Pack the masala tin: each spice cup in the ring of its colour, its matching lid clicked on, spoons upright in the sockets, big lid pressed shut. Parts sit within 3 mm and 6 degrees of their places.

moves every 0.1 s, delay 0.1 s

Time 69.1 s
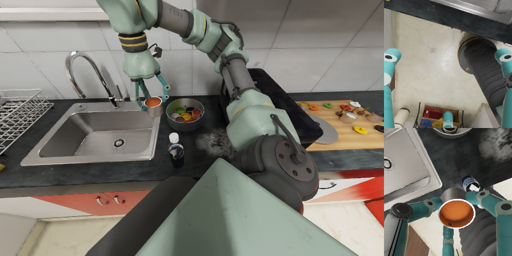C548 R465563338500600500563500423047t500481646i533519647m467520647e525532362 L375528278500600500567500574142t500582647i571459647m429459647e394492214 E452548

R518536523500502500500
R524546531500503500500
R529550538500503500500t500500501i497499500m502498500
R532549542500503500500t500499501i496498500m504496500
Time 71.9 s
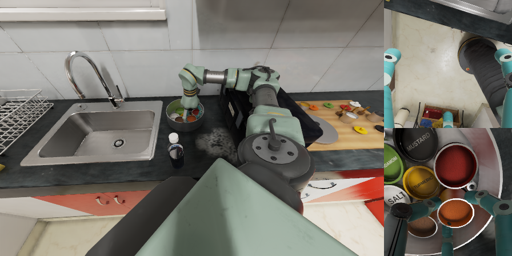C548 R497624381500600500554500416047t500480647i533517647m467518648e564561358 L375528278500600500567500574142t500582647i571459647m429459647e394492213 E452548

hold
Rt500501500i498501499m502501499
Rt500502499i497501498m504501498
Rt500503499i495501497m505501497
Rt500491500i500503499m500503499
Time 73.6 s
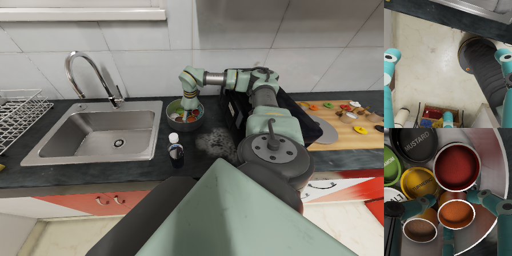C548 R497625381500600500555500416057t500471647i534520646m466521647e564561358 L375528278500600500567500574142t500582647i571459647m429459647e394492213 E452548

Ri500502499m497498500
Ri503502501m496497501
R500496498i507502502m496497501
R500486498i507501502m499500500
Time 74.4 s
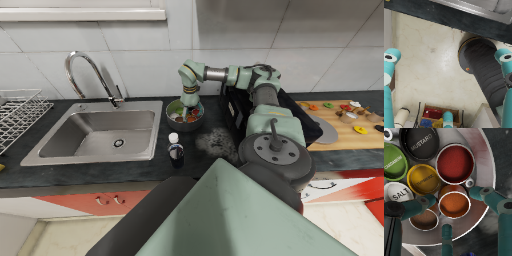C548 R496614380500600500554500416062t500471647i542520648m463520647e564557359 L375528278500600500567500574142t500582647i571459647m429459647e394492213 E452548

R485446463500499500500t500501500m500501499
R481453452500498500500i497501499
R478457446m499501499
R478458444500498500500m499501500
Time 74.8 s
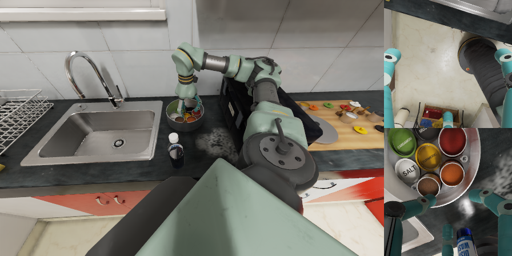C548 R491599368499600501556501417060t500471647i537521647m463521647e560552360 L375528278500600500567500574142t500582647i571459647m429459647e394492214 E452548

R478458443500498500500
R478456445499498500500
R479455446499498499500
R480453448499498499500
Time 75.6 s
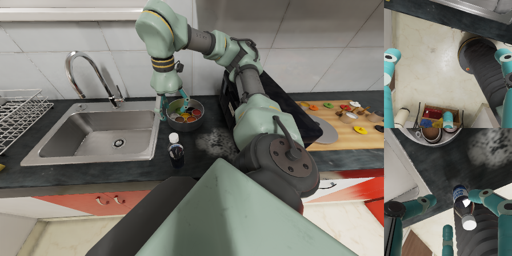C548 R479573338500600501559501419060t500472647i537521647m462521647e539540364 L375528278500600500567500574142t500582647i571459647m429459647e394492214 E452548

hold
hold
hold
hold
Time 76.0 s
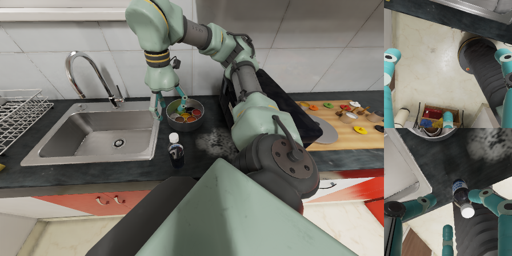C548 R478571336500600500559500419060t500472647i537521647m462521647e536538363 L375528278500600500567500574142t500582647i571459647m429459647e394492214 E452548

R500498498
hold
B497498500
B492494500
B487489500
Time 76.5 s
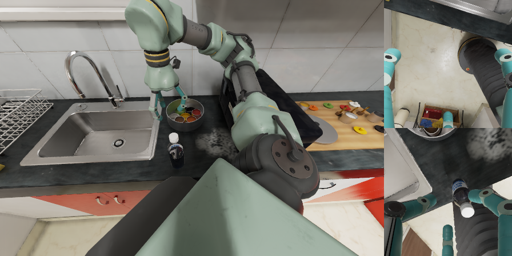C548 R478571335500600500559500419060t500472647i537521647m462521647e538538363 L375529278500600500567500574142t500582647i571459647m429459647e395492213 E452548

B481484500
B475480500
B470476500
B465472500
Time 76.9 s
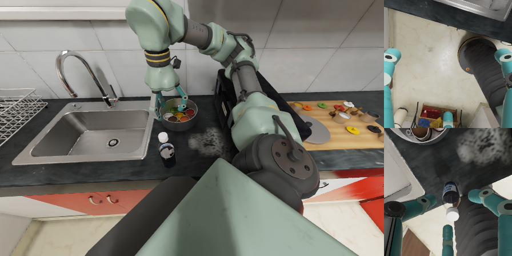C548 R478570335500600500559500419060t500472647i537521647m462521647e537538363 L375528277500600500567500574142t500582647i571459647m429459647e395492213 E452548

B461468500
B457465500
B453462500
B450459500
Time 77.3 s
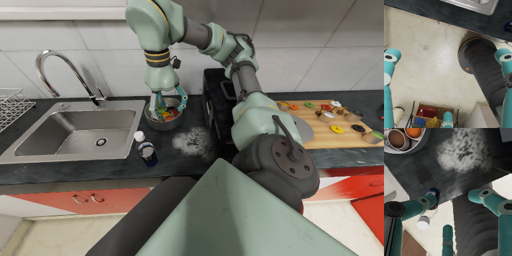C548 R478570335500600500559500419060t500472647i537521647m462521647e537538363 L375528278500600500567500574142t500582647i571459647m429459647e395492213 E452548

B448457500
L502499499 B446455500
B444454500
B442454500
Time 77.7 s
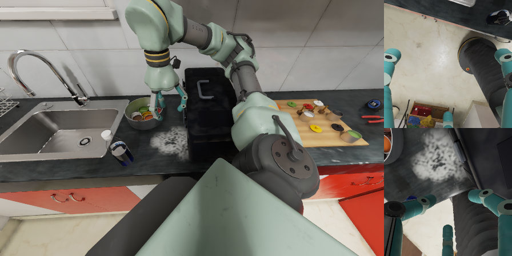C548 R478570335500600500559500419060t500472647i537521647m462521647e536538363 L375528278500600500567500574142t500582647i571459647m429459647e394492213 E452548

R501499499 B442454500
B443453500
B444453500
B445455500
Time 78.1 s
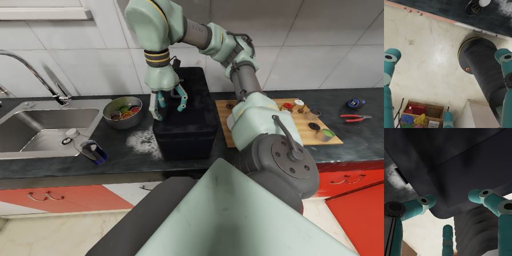C548 R478570336500600500559500419060t500472647i537521647m462521647e536538364 L375528278500600500567500574142t500582647i571459647m429459647e394492214 E452548

B446457500
B449459500
B452461500
B456464500
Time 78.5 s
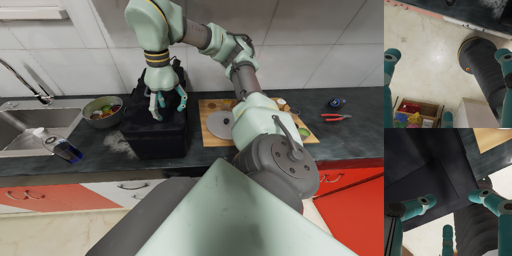C548 R478570335500600500559500419060t500472647i537521647m462521647e535538363 L374528278500600500567500574142t500582647i571459647m429459647e393493214 E452548

B459467500
B464470500
B469474501
B474479501
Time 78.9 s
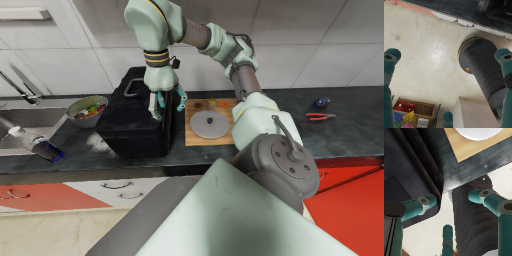C548 R477570336500600500559501419060t500472647i537521647m462521647e535538363 L374528278500600500567500574142t500582647i571459647m429459647e393493214 E452548

B478483500
B484487500
B490492500
hold
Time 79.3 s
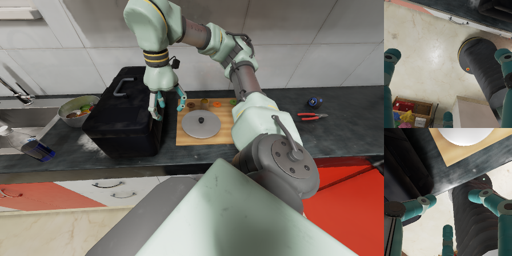C548 R477570336500600500559501419060t500472647i537521647m462521647e534538364 L374528278500600500567500574142t500582647i571459647m429459647e392493214 E452548

hold
hold
hold
hold
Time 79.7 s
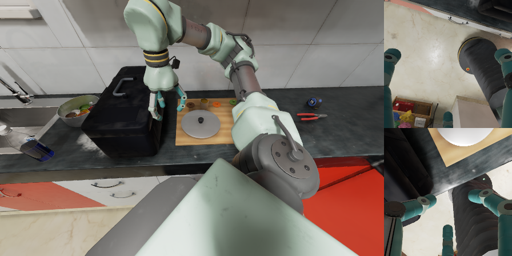C548 R478571336500600500559500419060t500472647i537521647m462521647e537538363 L374529278500600500567500574142t500582647i571459647m429459647e394493214 E452548

hold
hold
hold
hold
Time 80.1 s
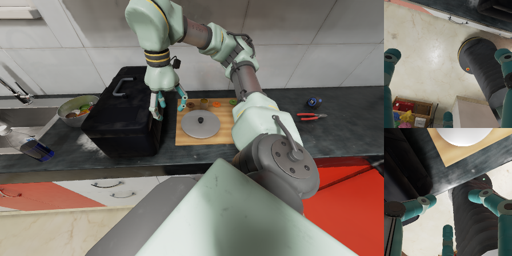C548 R478570335500600500559500419060t500472647i537521647m462521647e536538363 L375528278500600500567500574142t500582647i571459647m429459647e393492214 E452548

R511504505
R524509513500499500500 L501499498
R541515522
R552519529500498500500
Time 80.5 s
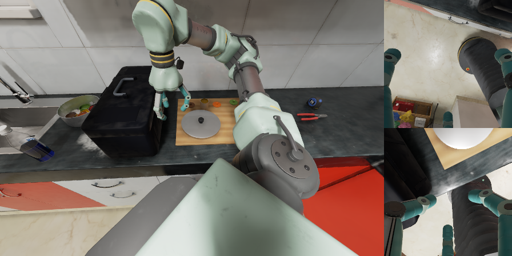C548 R484573339500600500560500420060t500472647i537521647m462521647e544540363 L375528278500600500567500574142t500582647i571459647m429459647e394492214 E452548

R559522533500498500500
R562524535500498500500
R562525535500498500500
R562525535500498500500
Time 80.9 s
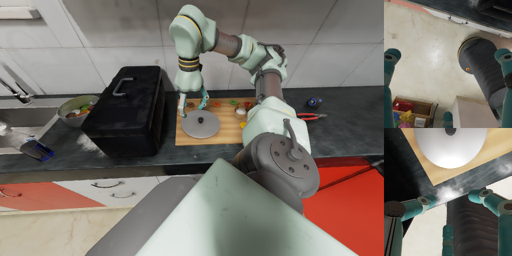C548 R501580350499600500561500421060t500472647i537521647m462521647e567545357 L375528278500600500567500574142t500582647i571459647m429459647e393492213 E452548

R562524535501498499500
R562524535501497499500
R563524535
R563524535501498500500 L500499498
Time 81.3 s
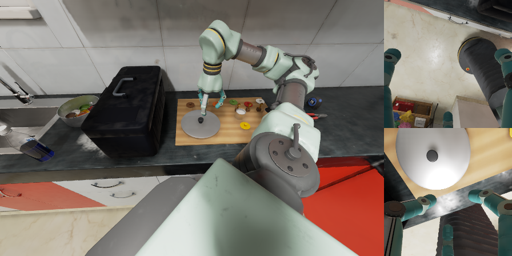C548 R520588361500600500563500423060t500472647i537521647m462521647e586550347 L375528278500600500567500574142t500582647i571459647m429459647e393492214 E452548

R563524535501498500500
R563524535
R562524536501498499500
R562524536501498499500e523503477
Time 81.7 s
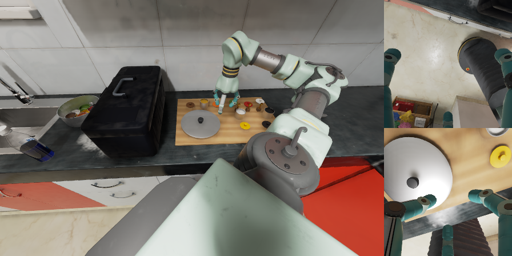C548 R539596373499600500565500424060t500472647i537521647m462521647e598551336 L374528278500600500567500574142t500582647i571459647m429459647e393492214 E452548

R563524536501497499500e518503481
R563524535e513503486
R563524535500498500500e509502489
R560524534500498500500e505501495
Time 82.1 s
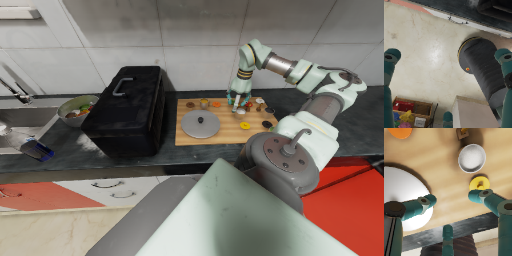C548 R559604385500600500567500426060t500472647i537521647m462521647e603552330 L374528278500600500567500574142t500582647i571459647m429459647e393492214 E452548

R552520529e502501498
R540515522501498499500e500501501
R526509513
hold
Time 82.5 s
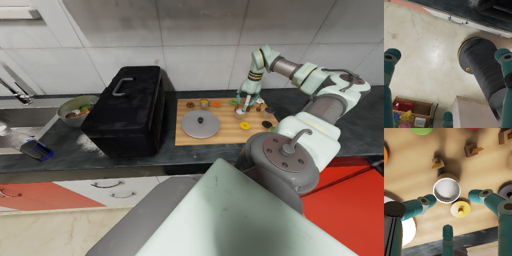C548 R572610393500600499568500427060t500472647i537521647m462521647e604552329 L374528278500600500567500574142t500582647i571459647m429459647e393492214 E452548

hold
hold
hold
R500498499
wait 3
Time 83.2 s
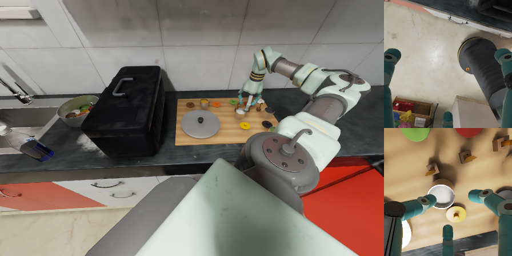C548 R574611394500600500568500427060t500472647i537521647m462521647e604552329 L374528278500600500567500574142t500582647i571459647m429459647e393492214 E452548

R499497499
hold
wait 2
Rt500487500i491495500
Rt500485500i489494500
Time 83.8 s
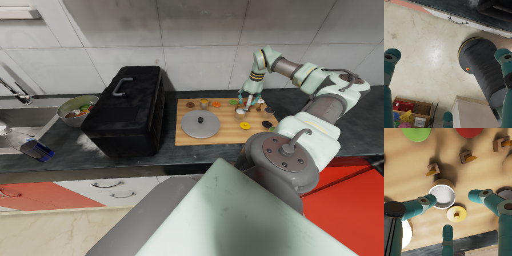C548 R574611394500600500568500427061t500469647i536520647m462521647e604552330 L374528278500600500567500574142t500582647i571459647m429459647e393492214 E452548

Ri489494500
hold
hold
hold
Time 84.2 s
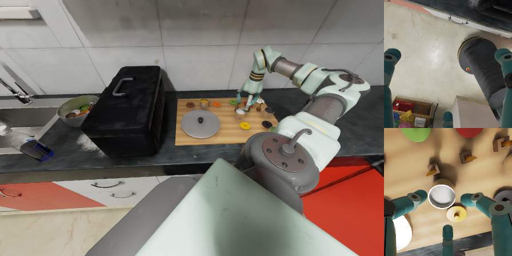C548 R574611394500600500568500427061t500457647i525514647m462521647e604552330 L374528278500600500567500574142t500582647i571459647m429459647e393492214 E452548

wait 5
R501499498
hold
hold
hold
R500507500
R501516501
R501524501
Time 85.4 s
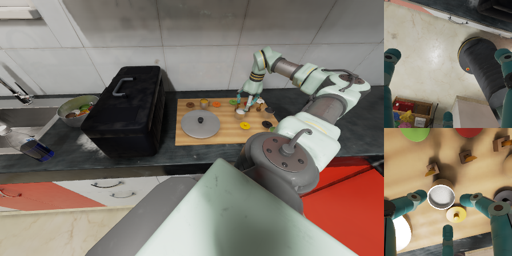C548 R574613394500600500568500427061t500457647i525514647m462521647e604552330 L374528278500600500567500574142t500582647i571459647m429459647e393492214 E452548

R501528500
R500526499
R500521499
R500513498
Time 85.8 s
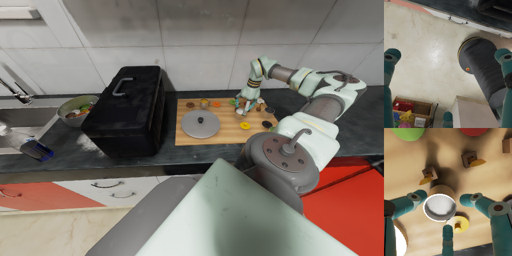C548 R574621394500600500568499427061t500457647i525514647m462521647e603553330 L374528278500600500567500574142t500582647i571459647m429459647e393492214 E452548

hold
hold
hold
hold
Rt500508500i492495500m507497500
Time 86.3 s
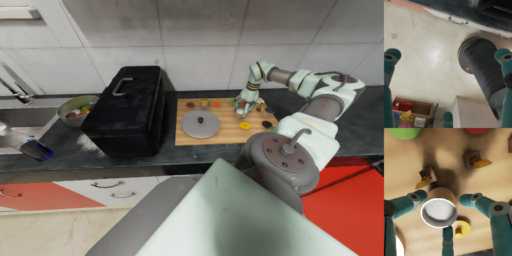C548 R574623394500600500568500427061t500457647i525514647m462521647e603553330 L374528278500600500567500574142t500582647i571459647m429459647e393492214 E452548

hold
Rt500506500
Rt500505499m504497499
Rt500506499i496499499m506495499
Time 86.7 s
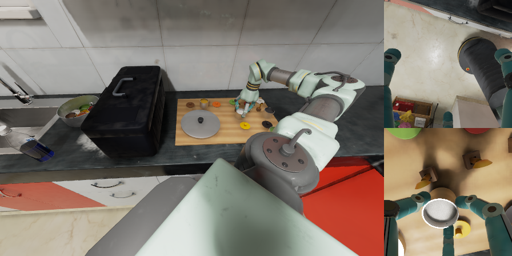C548 R574623394500600500568500427049t500463647i518510647m467520647e603553330 L374528278500600500567500574142t500582647i571459647m429459647e393492214 E452548

Rt500508498i495498498m508493498
Rt500509498i493497497m509491497
Rt500510498i492496497m511489497
Rt500510498i491496496m512488496
hold
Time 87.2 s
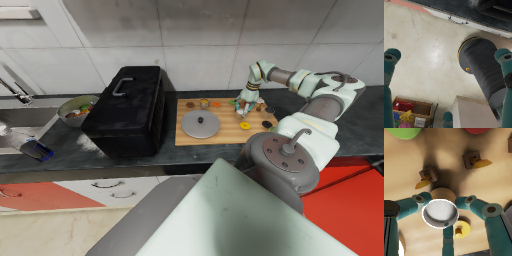C548 R574623394500600500568500427047t500464647i517510647m467519647e603553330 L374528278500600500567500574142t500582647i571459647m429459647e393492214 E452548

hold
R500486499
R500471499
R500452499e500496500
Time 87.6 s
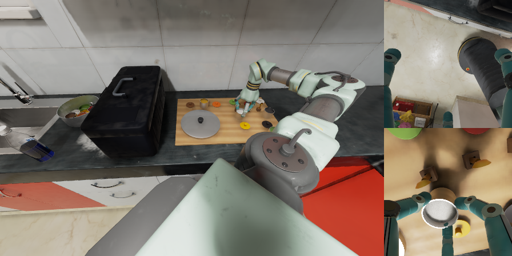C548 R574620394500600500568500427047t500463647i517510647m466519647e603553330 L374528278500600500567500574142t500582647i571459647m429459647e393492214 E452548

R497440497e498495501
R485438490500501500500
R471444483
R456456475500502500500
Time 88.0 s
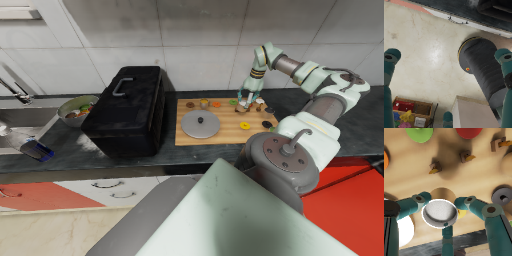C548 R571603392500600500568500427047t500463647i517510647m466518647e603551330 L374528278500600500567500574142t500582647i571459647m429459647e393493214 E452548

R446466470
R441472467500502500500
R439475465
R439476464499502500500
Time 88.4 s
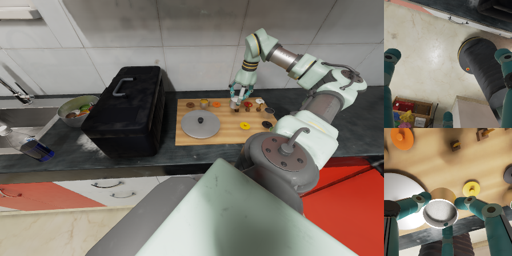C548 R554594383501600501567500425047t500463647i517510647m466518647e601550333 L374528278500600500567500574142t500582647i571459647m429459647e393493214 E452548

R439477464
R438477465499502501500
R438477465500502501500
R438477465500502501500
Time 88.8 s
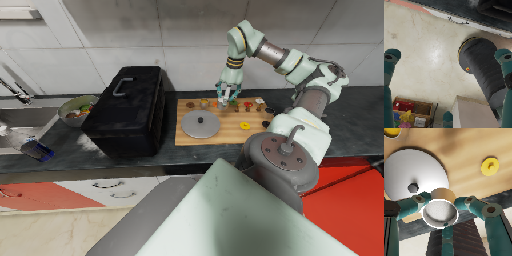C548 R534587373500600500565500424047t500463647i517510647m466518647e593550341 L374528278500600500567500574142t500582647i571459647m429459647e393493214 E452548

R438477465500502500500
R438477465
R438477464500502500500e443492534
R438477464e442486531
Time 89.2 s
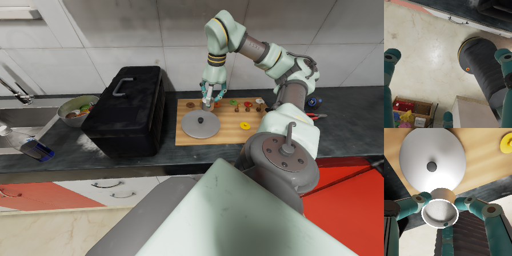C548 R515580363500600500564500423047t500463647i517510647m466518647e579549352 L374528278500600500567500574142t500582647i571459647m429459647e393493214 E452548

R439477464500502500500e438482528
R439476464e437477524
R439476465499502500500e432479521
R438476465e431476516
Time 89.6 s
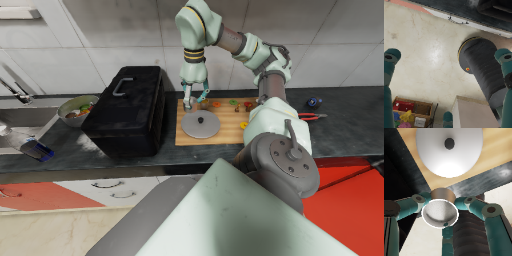C548 R496574352501600500562500422047t500463647i517510647m466518647e560542360 L375528278500600500567500574142t500582647i571459647m429459647e394492214 E452548

R438477465500502501500e428476511
R439477465500502501500e427479507
R441478466e430479502
R450481470500502500500e440479498
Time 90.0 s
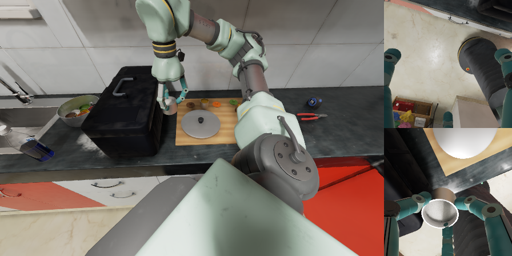C548 R477567342500600500561500420047t500463647i517510647m466518647e538535363 L375528278500600500567500574142t500582647i571459647m429459647e394492214 E452548

R461485476
R476490485
R488494491
hold
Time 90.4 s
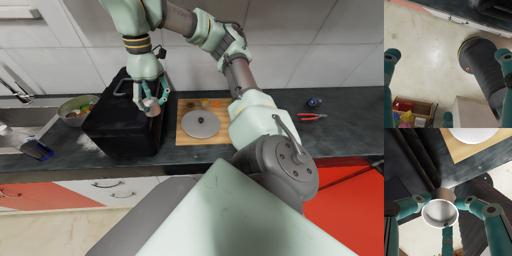C548 R467564336501600500560500420047t500463647i517510647m466518647e527531362 L375528278500600500567500574142t500582647i571459647m429459647e394492214 E452548

R500498498500500501500
hold
hold
hold
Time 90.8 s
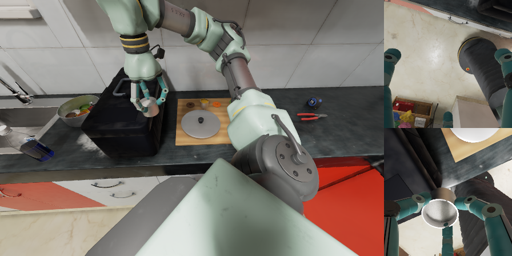C548 R467563336500600500560500420047t500463647i517510647m466518647e526531362 L375528278500600500567500574142t500582647i571459647m429459647e394492213 E452548

B503502500
B508506500
B514512500
R496499499 B520516500
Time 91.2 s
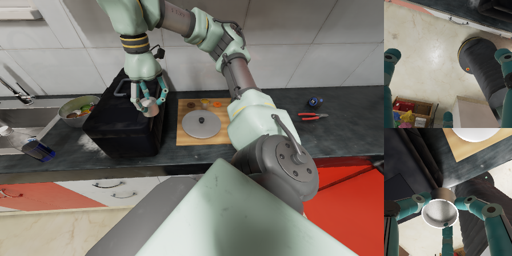C548 R466563336500600500559500420047t500463647i517510647m466518647e524531362 L374527278500600500567500574142t500582647i571459647m429459647e392492214 E452548

B525521500
B530525500
B535529500
B540532500
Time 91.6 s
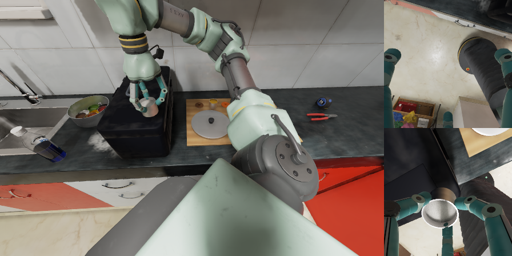C548 R466563336500600500560500420047t500463647i517510647m466518647e525531362 L374528278500600500567500574142t500582647i571459647m429459647e393493214 E452548

B544535500
B547538500
B550541500
B553543500
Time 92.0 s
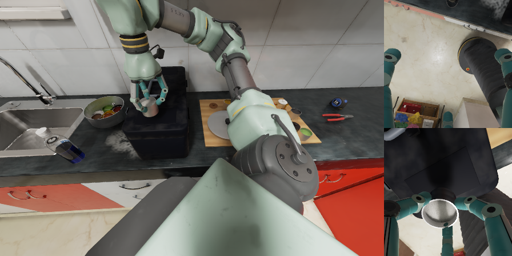C548 R466563336500600500560500420047t500463647i517510647m466518647e525531362 L374528278500600500567500574142t500582647i571459647m429459647e393492214 E452548

B554544500
B555545500
B556545500
B556545500
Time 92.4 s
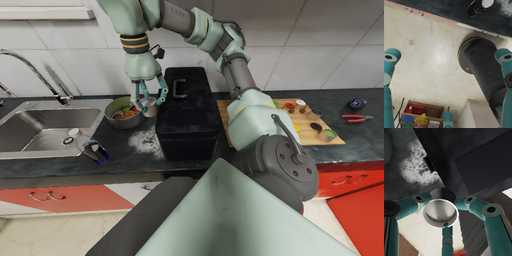C548 R467563336500600500560500420047t500463647i517510647m466518647e526531362 L375528278500600500567500574142t500582647i571459647m429459647e394492214 E452548

B555545500
B553544500
B551542500
B549540500
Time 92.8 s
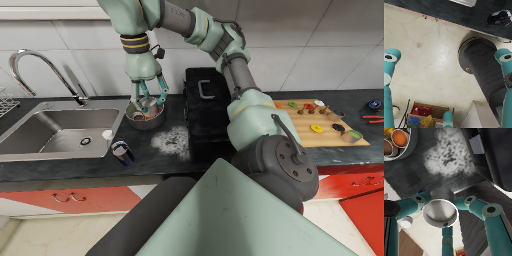C548 R467563336500600500560500420047t500463647i517510647m466518647e527531362 L375528278500600500567500574142t500582647i571459647m429459647e395492213 E452548

B546537500
B542534500
B538531500
B533527500
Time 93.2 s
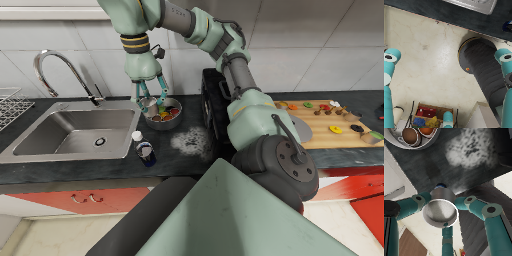C548 R467563336500600500560500420047t500463647i517510647m466518647e527531362 L375528278500600500567500574142t500582647i571459647m429459647e395492213 E452548

B528522500
B523518500
B517514500
B511510500
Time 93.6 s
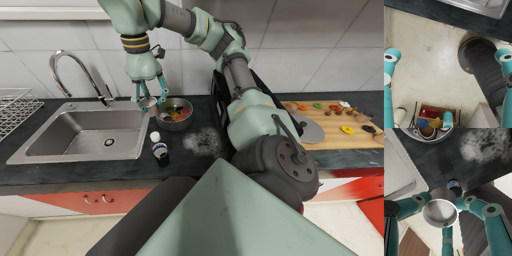C548 R467563336500600500560500420047t500463647i517510647m466518647e527531362 L375528277500600500567500574142t500582647i571459647m429459647e395492213 E452548

B506505500
hold
hold
hold
